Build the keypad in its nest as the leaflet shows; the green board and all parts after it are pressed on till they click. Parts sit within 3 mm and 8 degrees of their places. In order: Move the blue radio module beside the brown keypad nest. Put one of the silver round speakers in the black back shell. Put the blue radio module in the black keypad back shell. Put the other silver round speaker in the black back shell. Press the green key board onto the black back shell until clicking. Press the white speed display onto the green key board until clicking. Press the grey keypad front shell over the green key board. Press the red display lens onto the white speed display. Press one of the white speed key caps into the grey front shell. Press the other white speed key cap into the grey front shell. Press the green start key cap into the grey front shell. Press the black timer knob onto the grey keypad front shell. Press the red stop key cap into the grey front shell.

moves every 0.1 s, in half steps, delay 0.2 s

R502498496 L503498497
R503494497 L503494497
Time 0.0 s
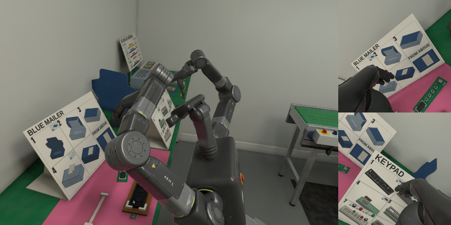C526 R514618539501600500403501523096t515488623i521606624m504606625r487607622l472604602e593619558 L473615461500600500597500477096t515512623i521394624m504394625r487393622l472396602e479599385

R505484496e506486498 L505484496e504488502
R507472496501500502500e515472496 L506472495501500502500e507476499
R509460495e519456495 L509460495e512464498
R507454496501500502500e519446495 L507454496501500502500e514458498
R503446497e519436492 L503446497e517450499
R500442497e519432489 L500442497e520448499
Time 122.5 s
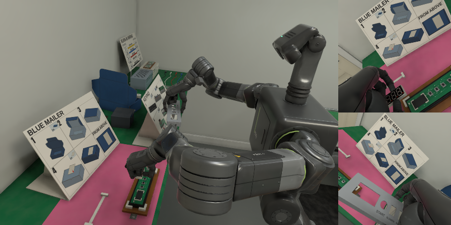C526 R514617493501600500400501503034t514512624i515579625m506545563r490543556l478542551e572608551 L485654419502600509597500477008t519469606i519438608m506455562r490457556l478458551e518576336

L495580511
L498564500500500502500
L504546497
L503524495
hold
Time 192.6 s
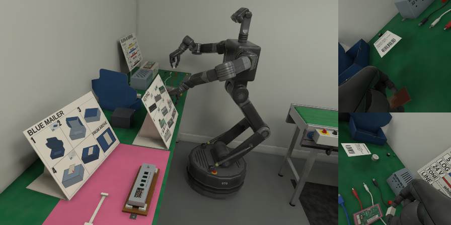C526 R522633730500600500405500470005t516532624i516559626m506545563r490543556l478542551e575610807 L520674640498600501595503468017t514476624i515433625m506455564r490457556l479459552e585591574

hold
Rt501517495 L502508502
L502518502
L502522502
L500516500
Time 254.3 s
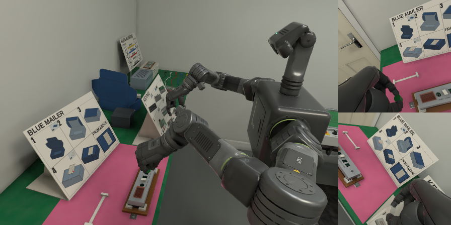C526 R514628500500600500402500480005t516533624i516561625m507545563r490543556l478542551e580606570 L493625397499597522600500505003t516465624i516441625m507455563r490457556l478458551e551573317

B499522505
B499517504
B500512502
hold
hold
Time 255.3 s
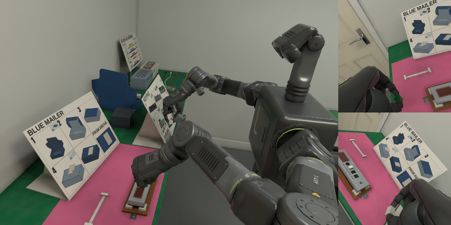C526 R512628491500600500402500479005t516533624i516561625m507545563r490543556l478542551e577606558 L492625387499597522600500506003t516465624i516441625m507455563r490457556l478458551e552573305

L492538551500506500500
L491556576498508500500
L490558584498508500500
L488558586500508502500
L484556587500508502500e424504574
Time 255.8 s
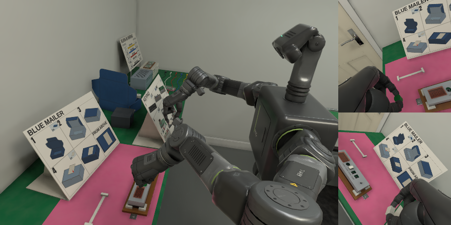C526 R512628490500600500402500479005t516533624i516561625m507545563r490543556l478542551e577606558 L491635399500598521600500502003t516465624i516441625m507455563r490457556l478458551e539573314

L486554584500508502500
L486552586500508500500
L488554586500506500500
L490558584500506502500
L494560567500504502500
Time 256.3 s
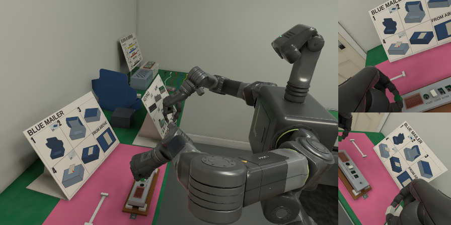C526 R512628490500600500402500479005t516533624i516561625m507545563r490543556l478542551e577606558 L487649421501598521600500495002t516465624i516441625m507455563r490457556l478458551e522576335

L496560549
L501552528
L506538513
L504520503
L502506500t502485495i502517494
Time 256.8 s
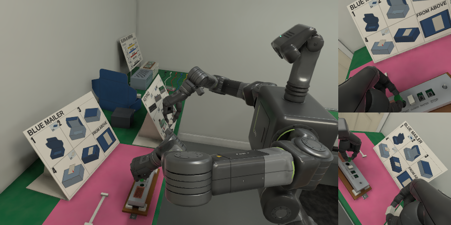C526 R512628491500600500402500479005t516533624i516561625m507545563r490543556l478542551e577606558 L487663433501598521600500493002t516465624i516441625m507455563r490457556l478458551e516586347

hold
hold
L502498498500502500500
L502500498
L501506494
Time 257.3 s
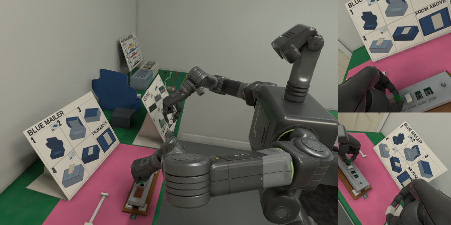C526 R512628491500600500402500479005t516533624i516561625m507545563r490543556l478542551e577606558 L487664433501598521600501492003t516465624i516441626m507455562r490457556l478458551e515587348

L503514492
L503512494
hold
L502498500500500502500
hold
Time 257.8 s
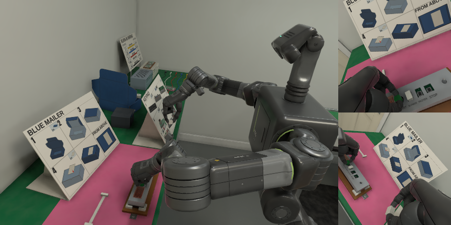C526 R512628490500600500402500479005t516533624i516561625m507545563r490543556l478542551e577606558 L487667432501598521600501492003t516465624i516441626m507455562r490457556l478458551e516588347

hold
L502498498
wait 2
L502496496
hold
Rt501516495
hold
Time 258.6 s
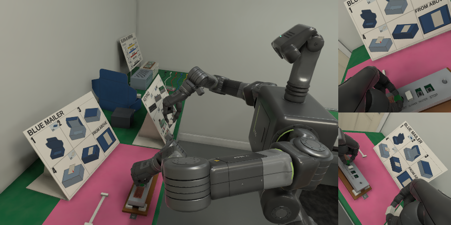C526 R512628491500600500402500479005t516533624i516561625m507545563r490543556l478542551e577606558 L487666432500598521600501492003t516465624i516441626m507455562r490457556l478458551e516588347

hold
L502498500
L502498502
hold
hold
hold
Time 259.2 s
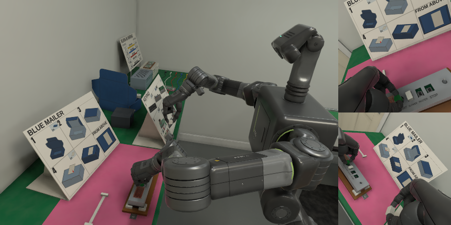C526 R512628491500600500402500479004t515533624i516561625m507545563r490543556l478542551e577606558 L487666432500598521600501492003t516465624i516441626m507455562r490457556l478458551e516588347

hold
L500500498
L500502498
L502504498
L504506498
L504506498
hold
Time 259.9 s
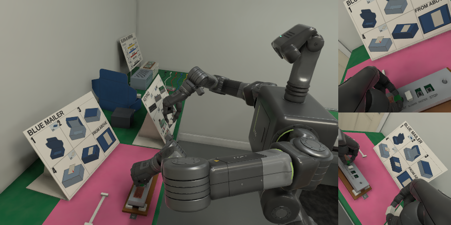C526 R512628491500600500402500479004t515533624i516561625m507545563r490543556l478542551e577606558 L487667432500598521600501492003t516466624i516441625m507455562r490457556l478458551e516589347

L502500498
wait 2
Lt500492498i501509497
Lt500501500i500501500
Li500499500
Lt500501500i500498500
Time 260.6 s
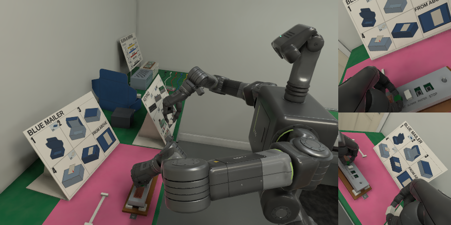C526 R512628491500600500402500479004t515533624i516561625m507545563r490543556l478542551e577606558 L487668432500598521600501492003t516466624i516441626m507455562r490457556l478458551e516589347

Lt500501500i500498500
Lt500502500i499498500
Lt500505500i499496500
Lt500504500
Lt500502500i500498500
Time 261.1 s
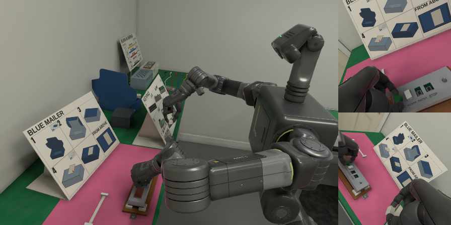C526 R512628491500600500402500479004t515533624i516561625m507545563r490543556l478542551e577606558 L487668432500598521600501492009t516469624i515437626m507455562r490457556l478458551e516589347

hold
L502490500500498502500e499492506
L500474500499498508500e499484506
L500470502499498510500m500500502r500501502l500501501
L502482500t499500500m500501507r500502506l501502505
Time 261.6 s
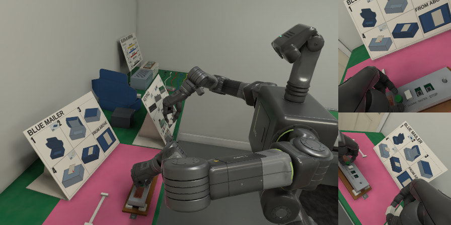C526 R512628490500600500402500479004t515533624i516561625m507545563r490543556l478542551e577606558 L487666432498598521600503493012t516472624i515435626m507455562r490457556l478458551e515588348

Lm500500506r500501505l500501503
Lm500500503r500501503l501502505
Lm500502504r500502503l500501504
Lt500497500i501505500m500501506r500501505l501501505
L504496498t500495500i501507500l500500503
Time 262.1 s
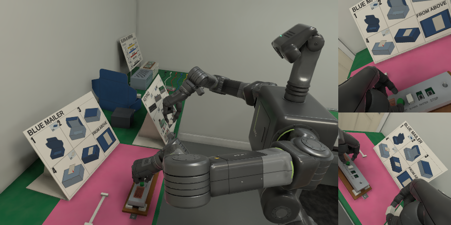C526 R512628491500600500402500479004t515533624i516561625m507545563r490543556l478542551e577606558 L487664432496598521600506493011t515472624i515435626m507457569r490459562l479461557e515587348

L504496498502500500500t500495500i501507500
Lt500495500i500506500
L502500498t500496500
L502504500i500503499
L500508500t500495499i501506498m500500499r500500499l500500499
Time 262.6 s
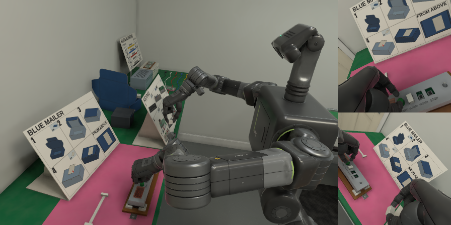C526 R512628491500600500402500479004t515533624i516561625m507545563r490543556l478542551e577606558 L487664432496598521600506493000t515465624i516444626m507457574r490460566l479461560e516587347

L502510500t500498500i500500499m499500500r500500501
L502510500i500498500r500500501
L502510500r500500501
L502510498l501500500
Lt499500500
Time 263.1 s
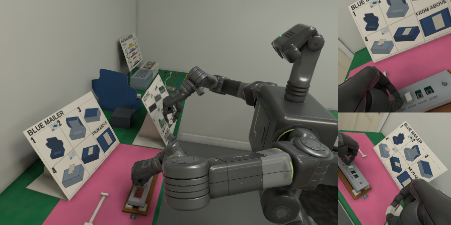C526 R512628491500600500402500479004t515533624i516561625m507545563r490543556l478542551e577606558 L487666433496598521600506493000t516462624i516445625m506457574r490460566l478461559e515589348

L502508496
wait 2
L500508496t499497499i500502499r500500499
L500510496t500493498i501505498m501500497r500500497l500500498
L500514496i501505498
Lt500492497i501506498m500500497r500500497l500500497
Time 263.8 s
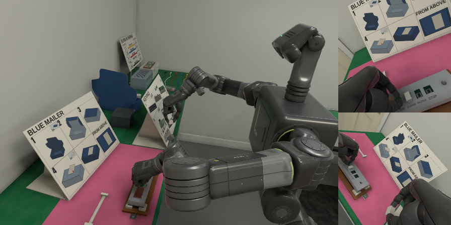C526 R512628491500600500402500479004t515533624i516561625m507545563r490543556l478542551e577606558 L487667433496598522600506493000t516462624i516445625m506457574r490460566l479461559e515589348

Lt500491497i501507498m500500497r500500497
Lm500500497r500500497l501499498
Li501508497m500500497r500500497l501499498
Li501507497m500500497r500500497l500499498
R495502493500502500500 L500510496t499494498i500505498m500500498r500500499l500500499
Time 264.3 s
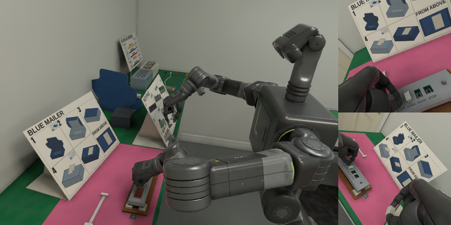C526 R512628490500600500402500479004t515533624i516561625m507545563r490543556l478542551e577606558 L487667433495597522600506493000t517460624i517447624m506457569r490460561l479460555e515590348

R492508481500506500500 L500502498t499502500i500497500m500500502r500500502l500500502
R486516467500508500500 L500488498t499512501i499488501m500500505r500500504l500500502
R481520458500510500500 L502468498t499515501i499485501l500501505
R478520454500512500500 L505444489498496500500t499514501m500499503
R480520454502512500500 L507426475498492498500t499507500m500500502r500500502
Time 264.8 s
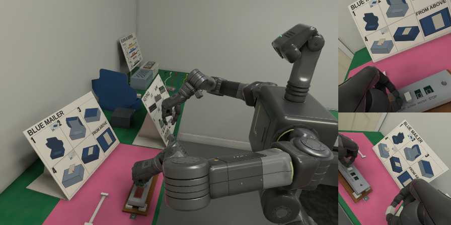C526 R509632484500600500401500485004t515533624i516561625m507545563r490543556l478542551e571609555 L487663432496598521600505494011t515471624i516434625m506456572r490460563l479461558e515588347

R483520456502512500500 L509422459496484497500t500502500m500500502r500500502
R483522460500512500500 L513432440493476495500e522446467
R481524460500512502500 L515440426491468495500r500500501
R481524460500512502500 L516444417491466495500
R483524460500512500500 L518448415491466493500
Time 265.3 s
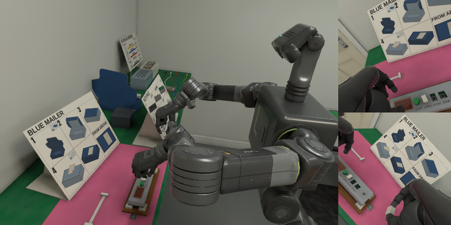C526 R503638474500600500400500496004t515533624i516561625m507545563r490543556l478542551e559614545 L489646419495599516599503513017t515475624i516431625m506456574r490460565l479461559e520576340

R483524462500512500500 L518450417489466493500
R483526462500512500500 L518450419489464493500
R482526464500510502500 L519448421489464493500
R481526462500510502500 L519446421491466493500
R481526460500510500500 L518444419489466493500e538470465
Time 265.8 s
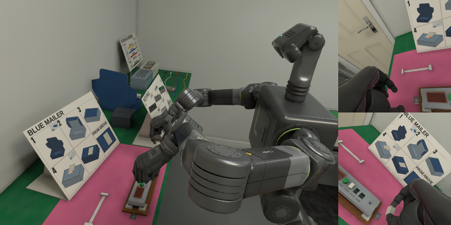C526 R498644465501600500400501505004t515533624i516561625m507545563r490543556l478542551e551619535 L492635400497600508592500539017t515475624i516431625m506456574r490460566l479461559e527568330

R481526458500510500500e472512455 L513450426491468495500e535474472
R479526458500510500500 L509460440491474495500
R479524460500510502500 L506474463494482497500
R481526460500510502500 L504486483
R485526463500508500500
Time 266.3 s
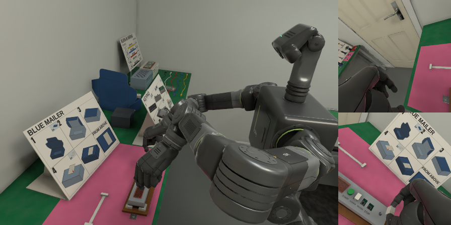C526 R493651455501600500401501513004t515533624i516561625m507545563r490543556l478542551e545622524 L495625383500600501581500559017t515475624i516431625m506456574r490460566l479461559e535563323

R488528467500506500500
R491528475500506500500
R493530479
R496530484t503516494i502485495
R498532486
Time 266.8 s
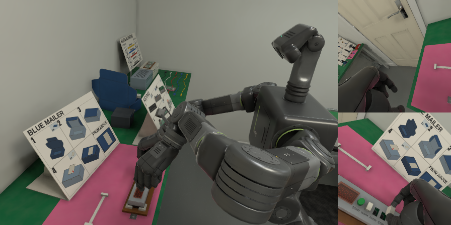C526 R489658447501600501402501519004t515533624i516561625m507545563r490543556l478542551e542626515 L495624383500600500580500560017t515475624i516431625m506456574r490460566l479461559e535563323

R497526490
R499520492
R502514496t501515495
R504506500498500502500
hold
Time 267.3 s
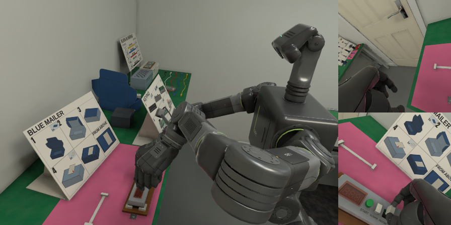C526 R488665445501600501402501519004t517534624i516561625m507545563r490543556l478542551e543629512 L495624383500600500580500560017t515475624i516431625m506456574r490460566l479461559e535563323

hold
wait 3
R502496504 L503498506
hold
hold
hold
